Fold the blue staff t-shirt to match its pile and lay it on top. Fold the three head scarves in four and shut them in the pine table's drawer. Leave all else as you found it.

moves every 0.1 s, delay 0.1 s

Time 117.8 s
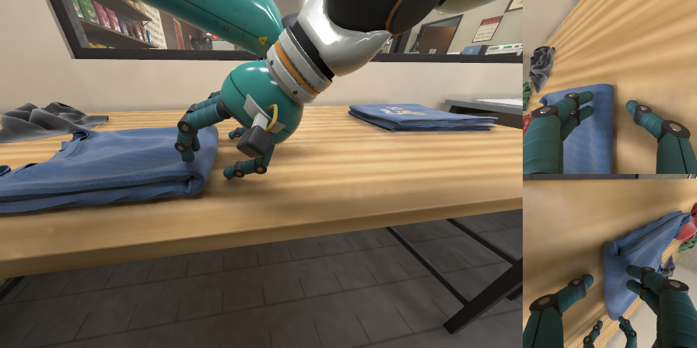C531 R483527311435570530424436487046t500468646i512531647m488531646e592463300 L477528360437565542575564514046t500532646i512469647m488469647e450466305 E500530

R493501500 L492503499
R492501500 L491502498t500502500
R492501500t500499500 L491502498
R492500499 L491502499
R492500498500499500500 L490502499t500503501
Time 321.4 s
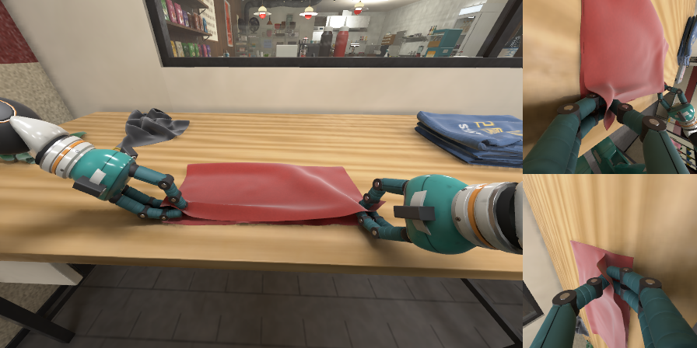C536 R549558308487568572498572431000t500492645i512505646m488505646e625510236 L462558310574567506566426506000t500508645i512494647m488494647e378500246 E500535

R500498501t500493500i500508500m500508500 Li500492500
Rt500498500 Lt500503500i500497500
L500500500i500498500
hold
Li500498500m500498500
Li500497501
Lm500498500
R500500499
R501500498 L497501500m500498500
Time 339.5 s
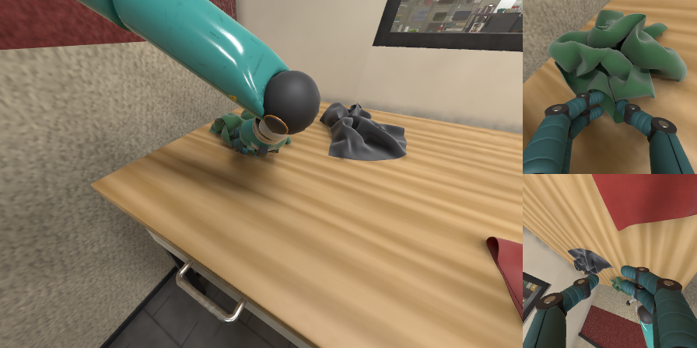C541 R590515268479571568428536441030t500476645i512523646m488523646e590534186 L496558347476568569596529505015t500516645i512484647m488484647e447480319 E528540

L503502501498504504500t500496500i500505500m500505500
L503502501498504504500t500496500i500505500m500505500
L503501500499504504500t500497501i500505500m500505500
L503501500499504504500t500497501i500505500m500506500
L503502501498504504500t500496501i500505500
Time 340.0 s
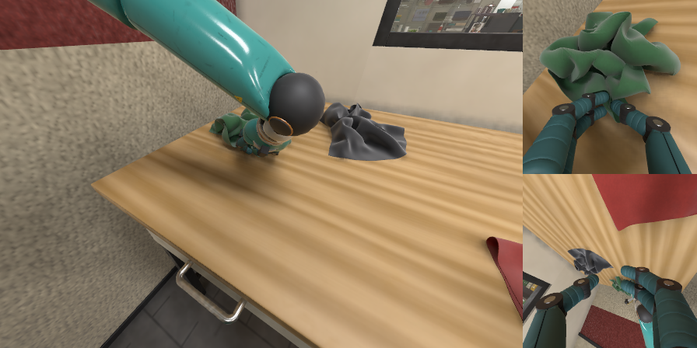C541 R590515268480570568428536441030t500476645i512523646m488523646e590534186 L497558347476568569593536497002t500509645i512491647m488489647e449479319 E528540

Lt500496500i500505500m500508499
Lt500495500i500505500m500509499
Lt500494499i500506499
Lt500497500i500503500m500508498
Lt500495498i500505498m500510496
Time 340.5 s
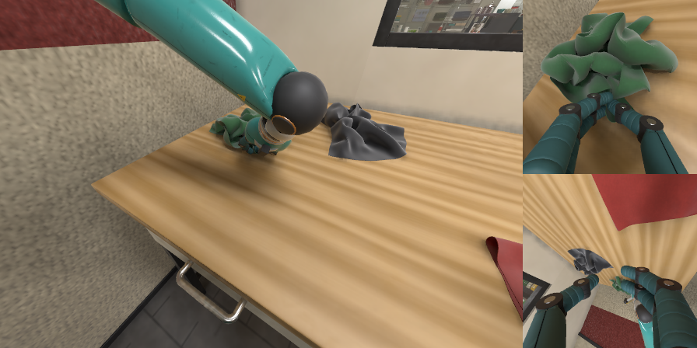C541 R590515268480570568428536441030t500476645i512523646m488523646e590534186 L498558347475568569592539494000t500504646i512496648m488491649e450479319 E528540

Lt500490495i500510496m500514494
Lt500486492i500513494m500517492
hold
Lt500487493
Li500509495
hold
L501502500t500485492i500511494m500519492
L501500500t500484491i500512494m500520491
L501497499
L502492498500501498500m500520491
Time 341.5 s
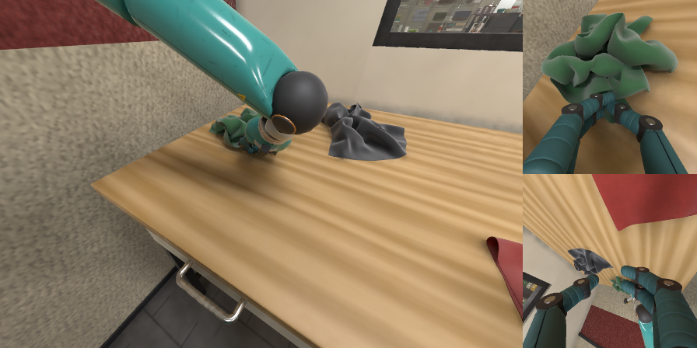C541 R590515268479571568428536441030t500476645i512523646m488523646e590534186 L498558347476568569592539494000t500503645i512500646m488491649e450478319 E528540

L502488497501501498500t500486492i500510495m500518492
L501487496501501498500t500491496i500506497m500514495
L501488495t500492496i500505497m500513495
L502489494500500498500
L503490493501500498500i500505497
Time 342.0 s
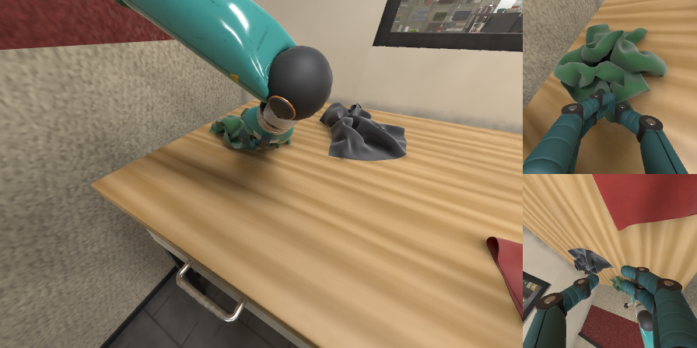C541 R590515268480570568428536441030t500476645i512523646m488523646e590534186 L499551344479569570593535493000t500504646i512499646m488491649e448474319 E528540

L502490492501501498500
L502490491500501498500
L503491491500501498500
L503492491
L503493490501501499500
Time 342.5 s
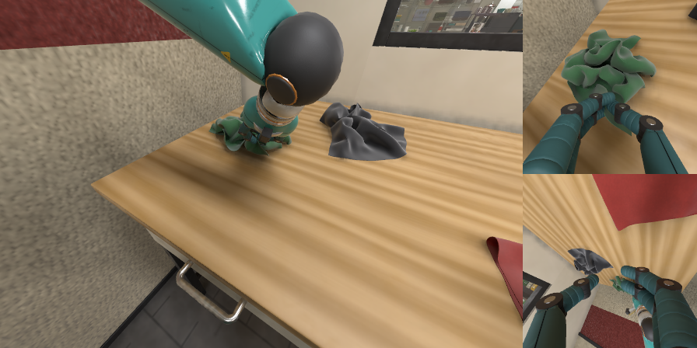C541 R590515268480570568428536441030t500476645i512523646m488523646e590534186 L500546340483568571594532491000t500504645i512499646m488491649e447472320 E528540

L503494490501500498500
L503496492
L502497495
L501499497500501500500
hold
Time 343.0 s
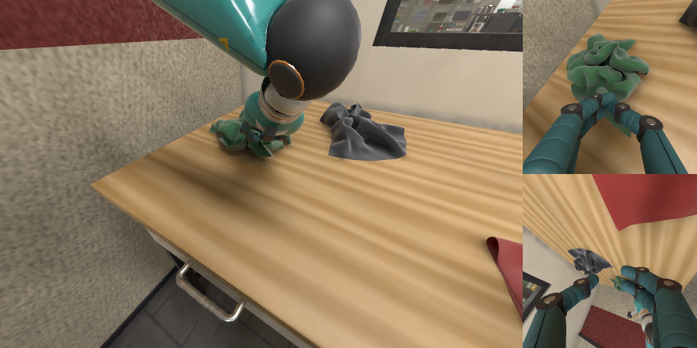C541 R590515268479570568428536441030t500476645i512523646m488523646e590534186 L502543336484568572595531491000t500504645i512499646m488491649e449471320 E528540

hold
hold
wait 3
Re502499497 L499497500498499498500
R499500500501500501500e503498493 L499492499496499495500t500492496m500512495
R498500500501501502500e503499491 L499487498494498492500i500505498
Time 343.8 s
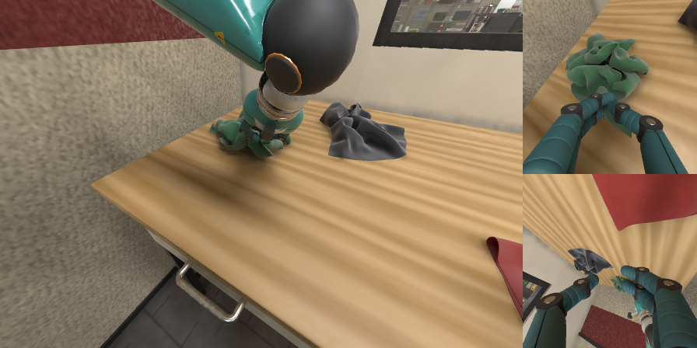C541 R590515268479570568428536441030t500476645i512523646m488523646e590534186 L501542335486570570595528491000t500504645i512499646m488491649e448471320 E528540

R497501501502501503500e502499491 L498483498491498490500
R497501501502501503500 L497480498490498489500
R497500501502501503500e500500492 L498479498490497488500
R497500501502501503500e502498490 L498479498490497488500
R498501500502501503500 L498479498491497489500
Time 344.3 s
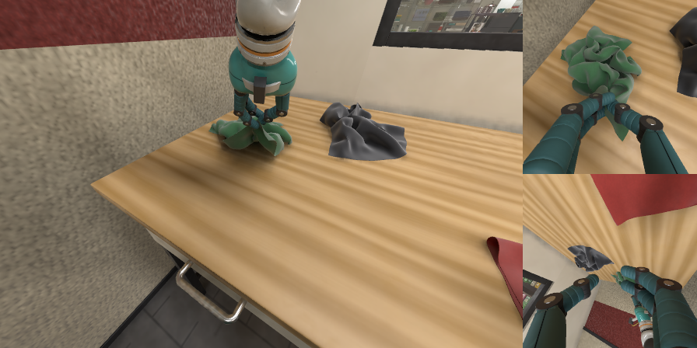C541 R589515268477567571425534444030t500476645i512523646m488523646e591534181 L501532334499582557599507493000t500504645i512499647m488491649e434464320 E528540

R497501500502501503500e498502494 L499479498491498489500
R497501501502501503500 L499479499490498488500
R497501501502501503500 L499478499490497488500
R497500501502501504500 L499478498490497489500
R497500501502501504500 L500478499490497490500e480487492
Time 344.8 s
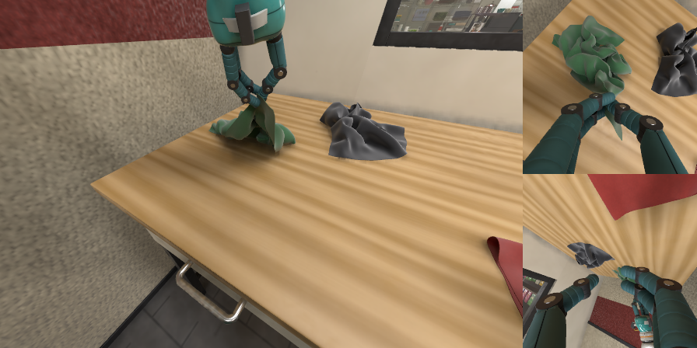C541 R587515269475563574422532446030t500476645i512523646m488523646e590534178 L501521332515590541599484499000t500504645i512499647m488491649e420457318 E528540

R498501501502501503500 L500477499490495490500t500492497e482487492
R498501501502500503500 L500475498489494491500
R497502501502500504500 L501477498489494491500
R497500501502501503500 L502474499489494491500
R496500501502501503500 L501473498489494491500
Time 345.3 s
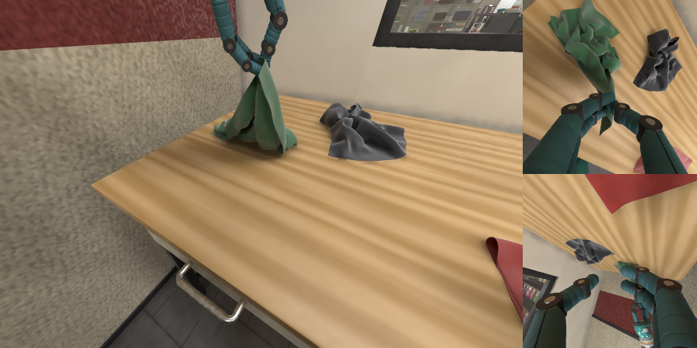C541 R585516270471557577419528449030t500476645i512523646m488523646e585537177 L501506331530593524593466515000t500504646i512499647m488491649e409451313 E528540

R496500501502500503500 L502473497489494491500
R496501501502500503500 L503475496489494491500
R497501501502501504500 L503474497489494491500
R497501501502501504500 L503474497489494491500
R497501501503500503500 L503475497489494491500
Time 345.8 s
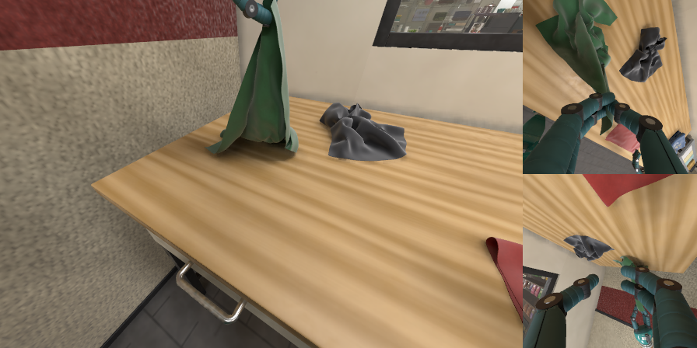C541 R584516270469553579417525451030t500476645i512523646m488523646e582539177 L503493329542590510584457532000t500504646i512499647m488491649e405448311 E528540

R496500501503500503500 L503477498489494492500
R496500501502500503500 L504477498489493492500
R497501501502500503500 L505478497490492493500
R497501501502500503500 L505479497489492494500e499493498
R497501501501500503500 L505479497489491495500
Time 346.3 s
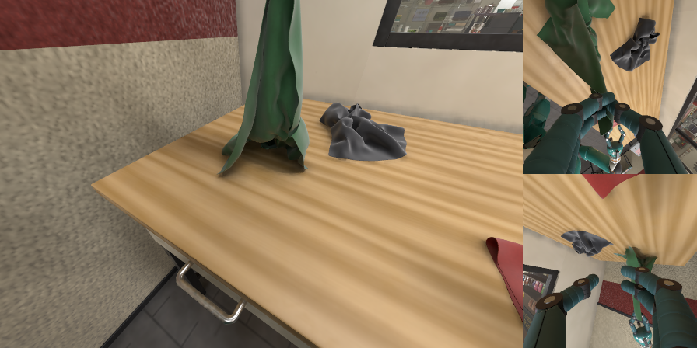C541 R581516271466547582415522452030t500476645i512523646m488523646e578541176 L506479326555583498571454554000t500504646i512499647m488491649e402446309 E528540

R497500501501500503500 L505480497489490496500
R497500502502500503500 L505480497489490496500
R497501501502499503500e492504502 L506481497490491495500
R497501501502499503500 L507481497490491495500
R497500501502500503500 L507481497489490495500
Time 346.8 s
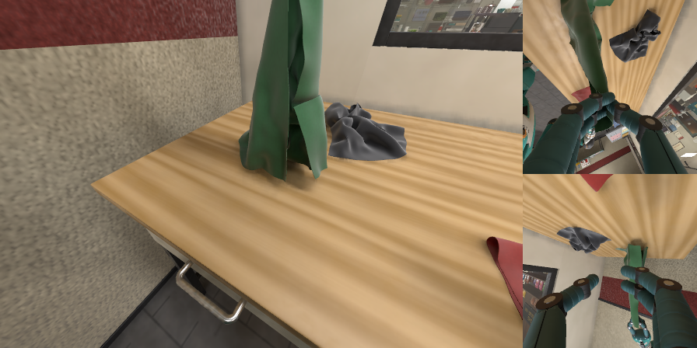C541 R580516271463543582415519452030t500476645i512523646m488523646e575542176 L509469325562578493557461573000t500504646i512499647m488491649e403443309 E528540

R497500501502500503500 L507481496489490495500
R497501501501500503500 L508482496489491496500
R497501502501500503500 L509481496489491496500
R497501502502499503500 L509482496489490495500
R496501501502499503500 L509482495489490495500
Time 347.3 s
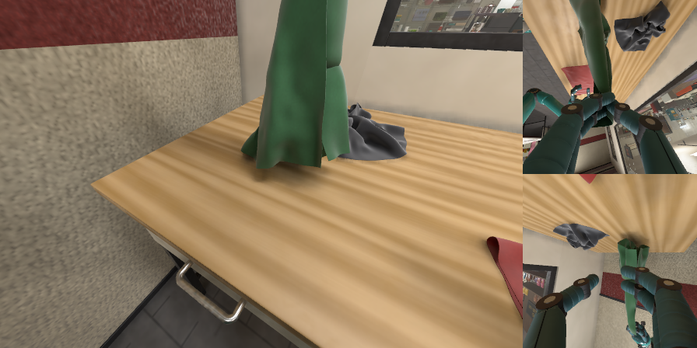C541 R578516272460538584414515452030t500476645i512523646m488523646e572544176 L513458323570570490539474589000t500504646i512499647m488491649e404442309 E528540

R496501501502500503500 L510481495490490495500
R496501502502500503500 L511481494490491495500
R495501502502499504500 L514481492491494495500
R494501502502499505500 L518480492493496495500
R495501502501499506500 L520480491495496495500
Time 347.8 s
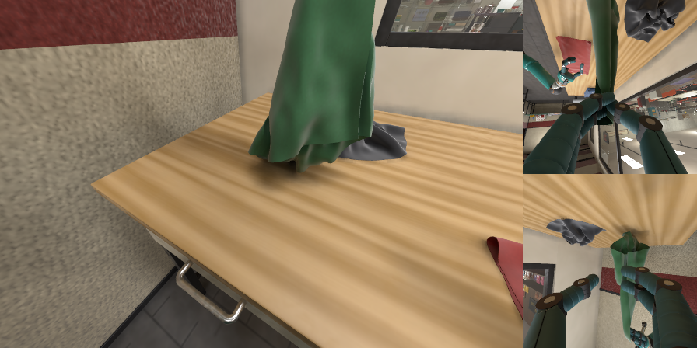C541 R575517273457532584413511451030t500476645i512523646m488523646e568545176 L520447319578562489522489597000t500504646i512499647m488491649e406439309 E528540

R495501502501499506500 L521482490495497495500
R494501503502499506500 L522483490495497495500
R494502503502499505500 L523483491496497495500
R495501502502499505500 L523484490496498496500
R495501502501499505500 L522485489496498496500
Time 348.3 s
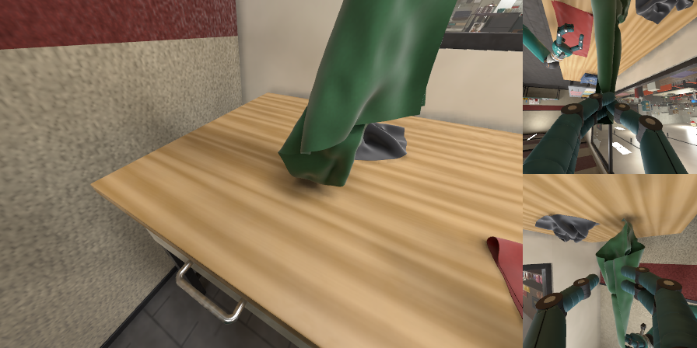C541 R572517275452524584413504450030t500476645i512523646m488523646e564546177 L533437314584554489516496599000t500504646i512499647m488491649e414436312 E528540

R496501502501500503500e492502504 L517489492497498497500
R497500502501500502500e493501503 L511493495498498498500e507493499
Re497500501 L505497498
L501498499500500499500
hold
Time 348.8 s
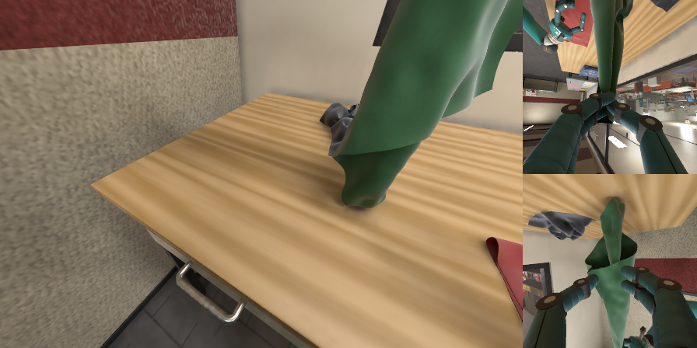C541 R570518276451521585414500450030t500476645i512523646m488523646e560547178 L539433310586550489513500599000t500504646i512499647m488491649e420433312 E528540

hold
hold
hold
E493496
E470484
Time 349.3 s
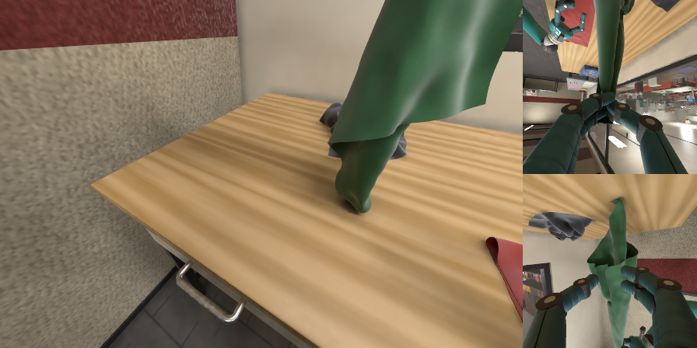C540 R570518276450521584414500449030t500476645i512523646m488523646e561547178 L539433311586550489512500599000t500504646i512499647m488491649e420433312 E528540

E438466
E409450
E397443
E404448
E431463
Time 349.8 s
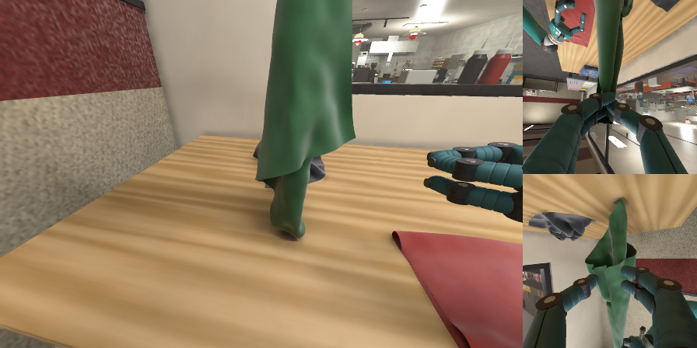C528 R548522297422521559440500420030t500476645i512523646m488523646e576551203 L506438317584550523474500597000t500504646i512499647m488491649e395438273 E505528

hold
hold
hold
hold
hold
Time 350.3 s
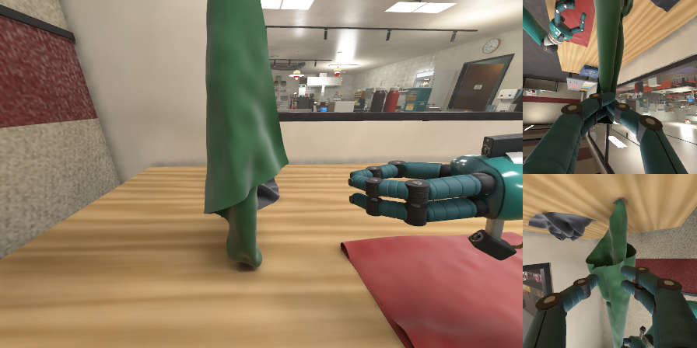C523 R535524304413521544455500411030t500476645i512523646m488523646e580554216 L489440316578550538457500590000t500504646i512499647m488491649e389440252 E495522

hold
hold
hold
hold
hold
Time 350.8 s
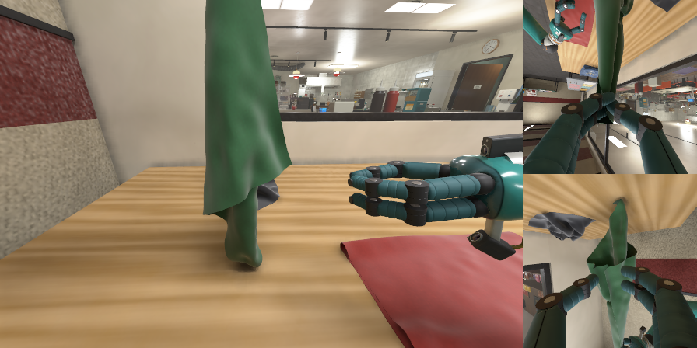C523 R535524304413521544455500411030t500476645i512523646m488523646e580554216 L489440316578550538457500590000t500504646i512499647m488491649e389440252 E495522

hold
hold
hold
hold
hold
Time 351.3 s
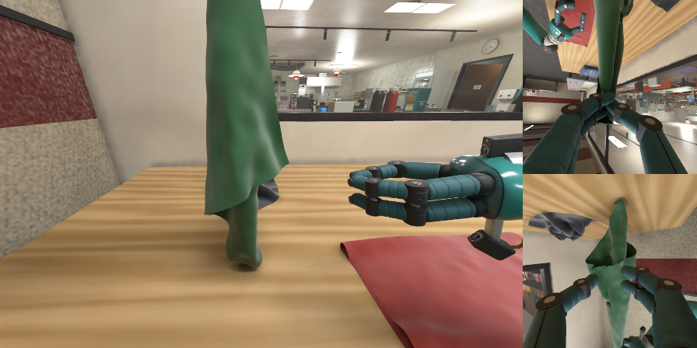C523 R535524304413521544455500411030t500476645i512523646m488523646e580554216 L489440316578550538457500590000t500504646i512499647m488491649e389440252 E495522

hold
hold
hold
hold
hold
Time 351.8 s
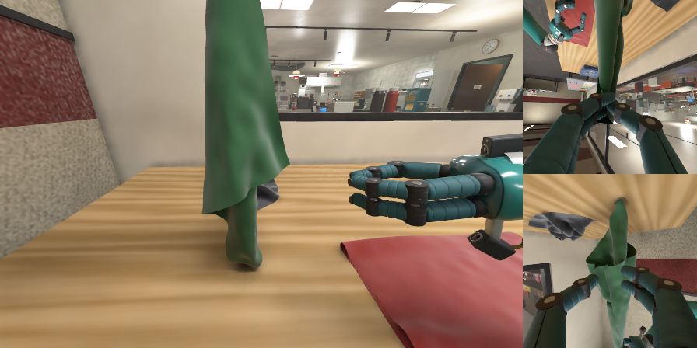C523 R535524304413521544455500411030t500476645i512523646m488523646e580554216 L489440316578550538457500590000t500504646i512499647m488491649e389440252 E495522

hold
hold
hold
hold
hold
hold
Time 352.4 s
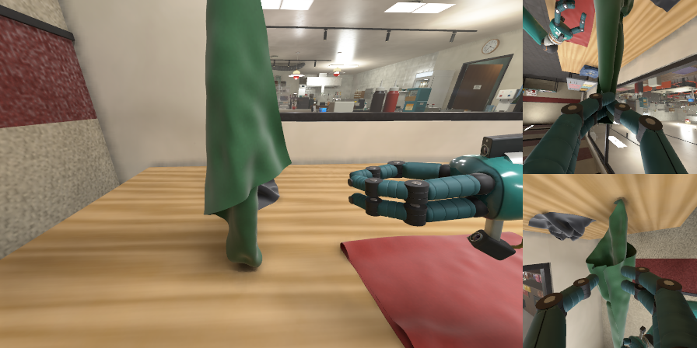C523 R535524304413521544455500411030t500476645i512523646m488523646e580554216 L489440316578550538457500590000t500504646i512499647m488491649e389440252 E495522

hold
hold
hold
R500499502500497500500
R500498504499494500500t500504499i500498500m500497500
R499497508499490500500t500502500m500498500
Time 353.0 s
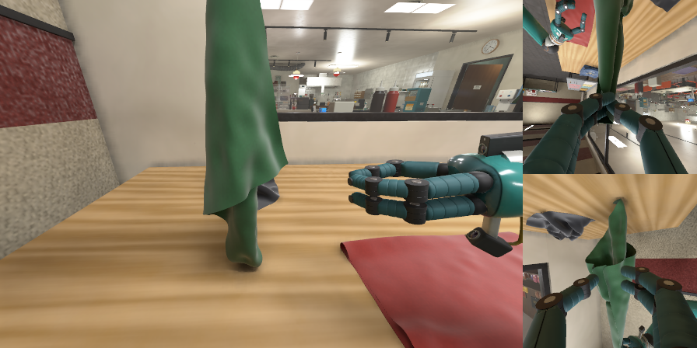C523 R535524304411521541458500409030t500476645i512523646m488523646e580553218 L489440316578550538457500590000t500504646i512499647m488491649e389440252 E495522

R497495511499486500500t500505499i500497499m500497499
R496494513499484500500t500500501i500499500m500499500
R495495513499484500500t500504499i500497499m500497499
R494495513499485501500t500498501i500500501m500501501
R494495513499485500500m500501501
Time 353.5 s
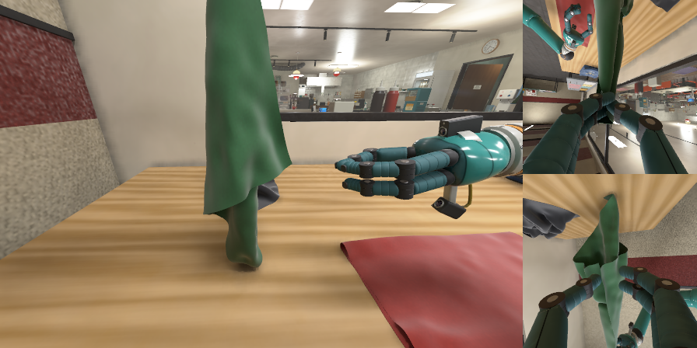C523 R532521310403521515484498401023t500480645i512520646m488520646e586548235 L489440316578550538457500590000t500504646i512499647m488491649e389440252 E495522

R493496513498484500500
R492496514498484500500t500499500
R490497514498485499500
R488497514498485499500
R487496514498485499500e498474535
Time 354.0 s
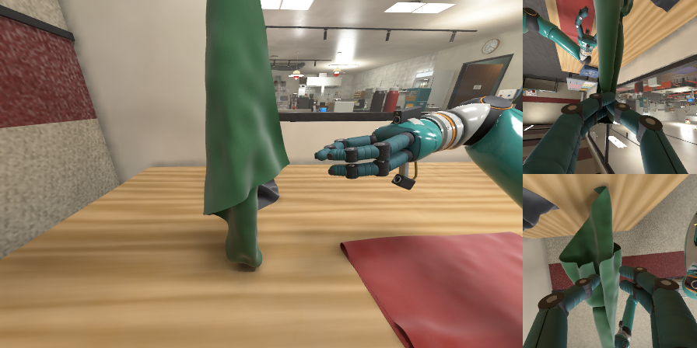C523 R527519317403521485514495401026t500478646i512521647m488521647e586538255 L489440316578550538457500590000t500504646i512499647m488491649e389440252 E495522

R487497514498485499500e501471533
R490498511498489499500e499476526
R493498507499493500500e498483516
R496500503 L500499499
hold
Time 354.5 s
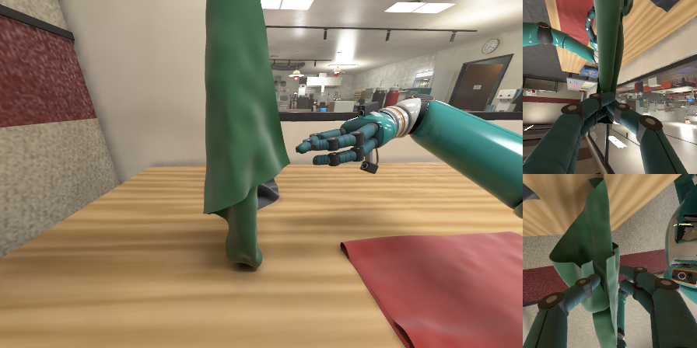C523 R522517322409520464535492407026t500478645i512521647m488521647e585525270 L489439316578550538457500590000t500504646i512499647m488491649e389440252 E495522

hold
hold
hold
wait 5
R498499500
R495499500500499500500
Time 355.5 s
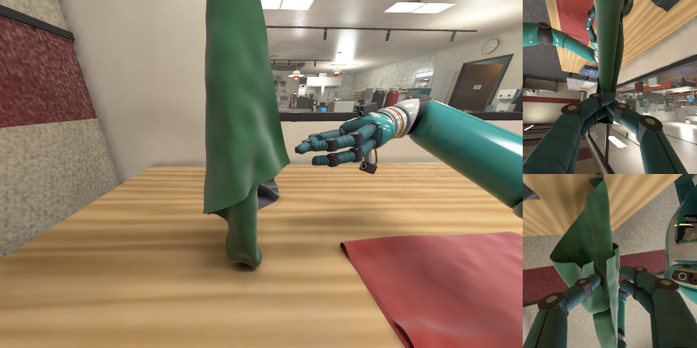C523 R522518322409520464535492407026t500478645i512521647m488521647e584524271 L489439316578550538457500590000t500504646i512499647m488491649e389440252 E495522

R492500499
R489500498500499499500
R488500498500498499500
R488499498
R489499497500499500500
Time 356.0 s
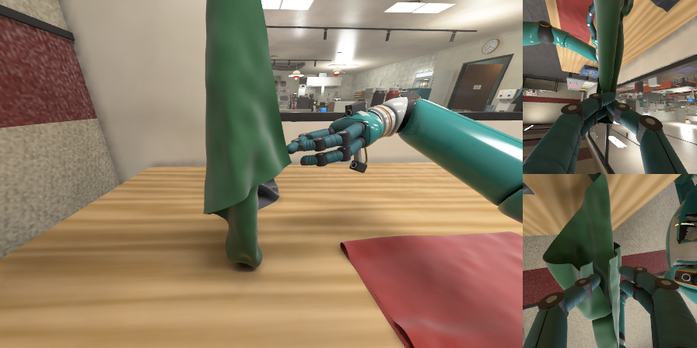C523 R516517321410521462537491408026t500478645i512521647m488521647e582524272 L489439316578550538457500590000t500504646i512499647m488491649e389440252 E495522

R489499496500499500500
R489499496500498500500
R489500496500498500500
R489500496500498500500
R489500495
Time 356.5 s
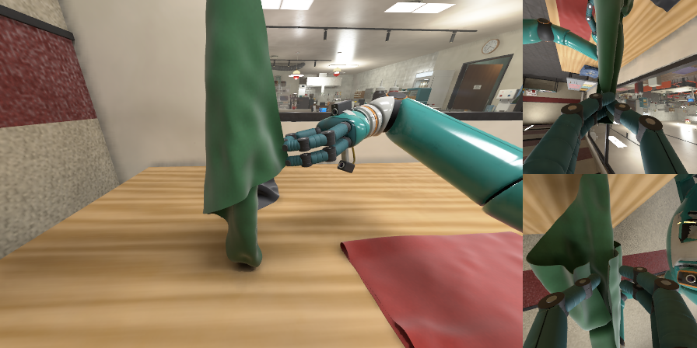C523 R510517319411521459540491409026t500478645i512521647m488521647e578525272 L489439316578550538457500590000t500504646i512499647m488491649e389440252 E495522

R492500496500499500500
R495500497
hold
hold
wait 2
R501501501t500502500i500497500m500497500
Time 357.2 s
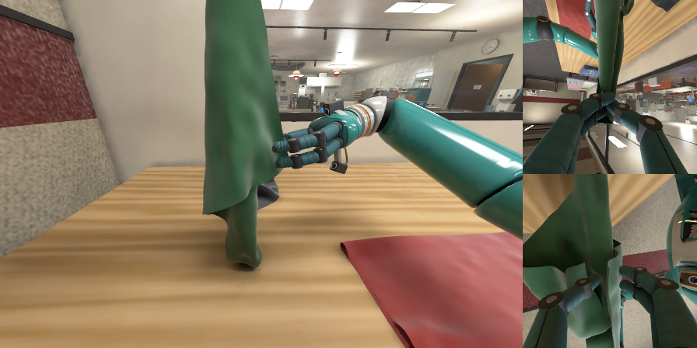C523 R507517317412521458541491409026t500478645i512521647m488521647e576526272 L489439316578550538457500590000t500504646i512499647m488491649e389440252 E495522

R502502501t500505500i500495500m500495500
R503503501i500495500m500495500
R503504500t500505500i500495500m500494500
R502503500500499500500t500505500i500495500m500494500
R502502501t500505500i500495500m500494500
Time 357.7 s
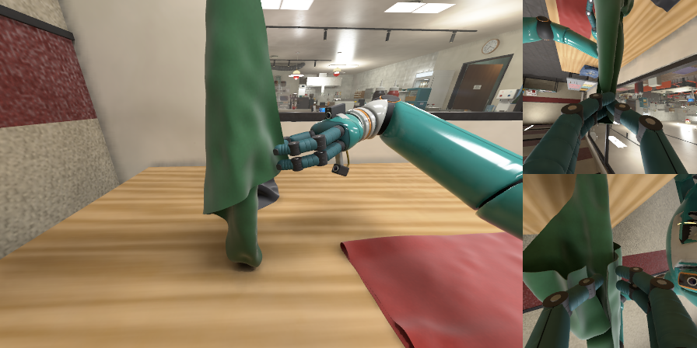C523 R508519317412521458541491409015t500483645i512515647m488515647e577526272 L489439316578550538457500590000t500504646i512499647m488491649e389440252 E495522

Rt500505500i500494500m500494500
Rt500505500i500494500m500494500
Rt500505500i500494500m500494500
Rt500505500i500494500m500494500
Rt500505500i500494500m500494500
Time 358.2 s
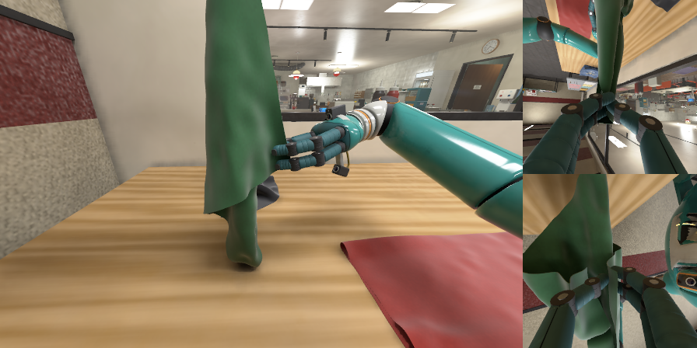C523 R509519318412521457542491410000t500491645i512507647m488507647e577525272 L489439316578550538457500590000t500504646i512499647m488491649e389440252 E495522

Rt500505500i500494500m500494500
Rt500506499m500495499
Rt500504498i500496498m500495498
Rt500509496i500492496m500491496
Rt500513494i500489495m500489495
Ri500489495m500488495
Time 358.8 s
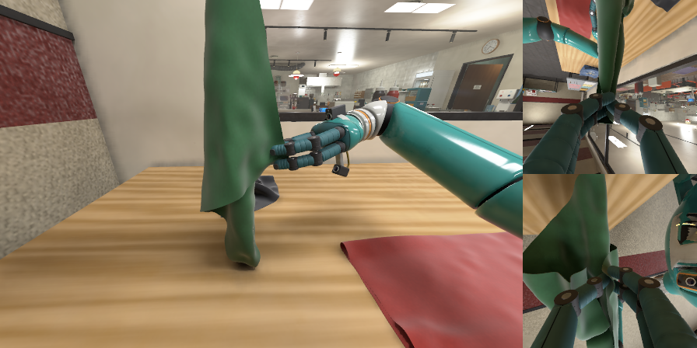C523 R509519318412521457542491410000t500492647i512504648m488504648e577525272 L489439316578550538457500590000t500504646i512499647m488491649e389440252 E495522

Rt500513494
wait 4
R501499499501502500500 L498499500497499499500
R503496499503503499500 L496498499495498498500
R505493499504504498500 L493497498492497497500
R505491498505506498500 L490496498489496496500
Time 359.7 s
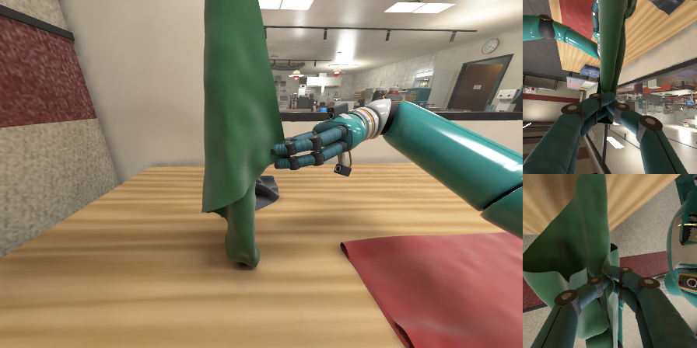C523 R509518317411523460539493408000t500493646i512504648m488504648e578526271 L488439316578550537455504589000t500504646i512499647m488491649e388440252 E495522

R506490498506507497500 L489497498487496495500
R507489499507507497500 L489498498487496495500
R507489498507507498500 L489498497487496495500
R507489498506507498500 L489498497487496495500
R507489498506507498500 L489499497487496495500
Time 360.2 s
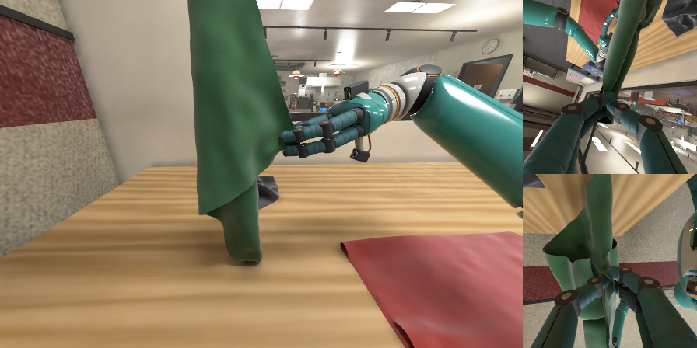C523 R513513317408531475527503404000t500493646i512504648m488504648e584528267 L483437314580551531450529582000t500504646i512499647m488491649e386440250 E495522

R507489498507507497500 L489499498487496495500
R507488497507507497500 L489500498487496495500
R507489497506507498500 L489500497487496496500
R506489498506506498500 L489500497487495496500
R507488498506506497500 L489500497487495495500
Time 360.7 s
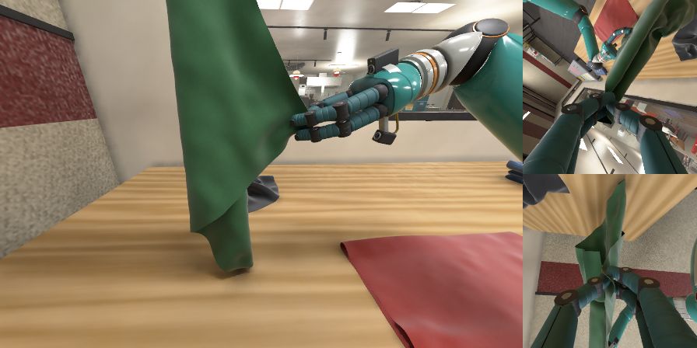C523 R517506316408538492514514402000t500493646i512504648m488504648e590529264 L477437313582551525448552567000t500504646i512499647m488491649e384441248 E495522

R507487498505507495500 L489501497487495496500
R507488497505508493500 L488502497487495497500
R508487497505508493500 L489503496488495497500
R508487497504508493500 L488506496487494497500
R508487497504507493500 L488507496487494497500
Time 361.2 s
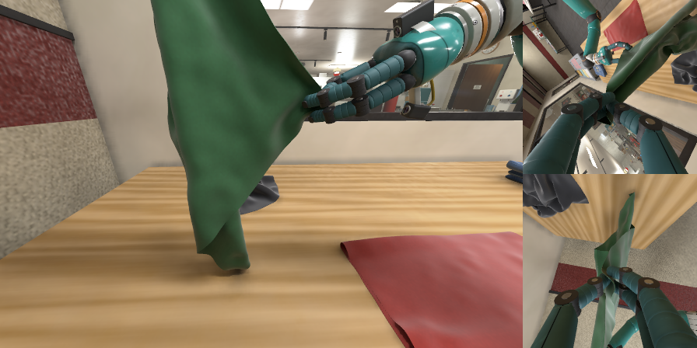C523 R521500316412547509502523403000t500493646i512504648m488504648e596526264 L470438311584550521446570547000t500504646i512499647m488491649e382441244 E495522

R508487497504507493500 L488507496487495497500
R508486497504508492500 L488508496487495497500
R508486496504508492500 L488510496487494497500
R507486496504507493500 L489511496487494497500
R507487497504507493500 L490510496487495497500
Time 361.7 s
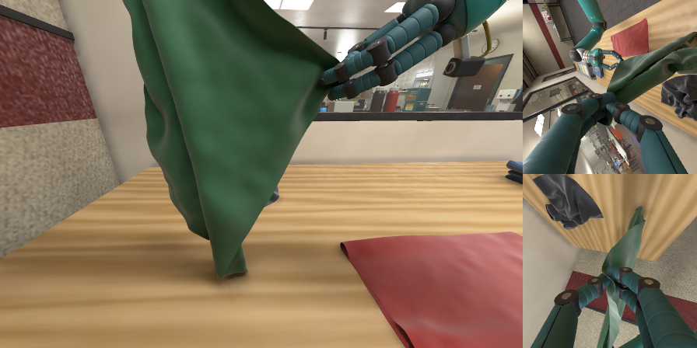C523 R526492314422558526492531405000t500493646i512504648m488504648e602518267 L464442308585550518447582521000t500504646i512499647m488491649e378443239 E495522

R506486497504507493500 L490510497487495498500
R505486497503508492500 L491511497487494498500
R504485498502507492500e509472511 L492512497488493498500
R503485498500506493500e513466509 L492512497488493498500
R504485497499506493500e514462507 L493512497488493498500
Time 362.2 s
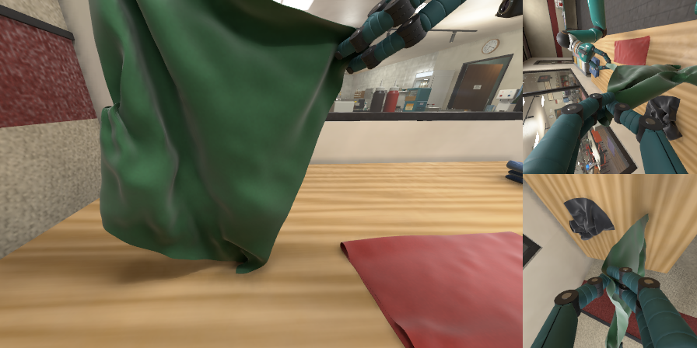C523 R529484313436566540484539409000t500493646i512504648m488504648e606506272 L459448307585550516450586494000t500504646i512499647m488491649e375444235 E495522

R504485497499506492500e513461506 L494514497488493499500
R503485498500505492500e510460506 L494515497488493499500
R503485498500505493500e508460505 L493516498488493499500
R503485498499506493500e506461504 L494518498488493499500
R502483498499506493500e502460503 L495518497487492498500
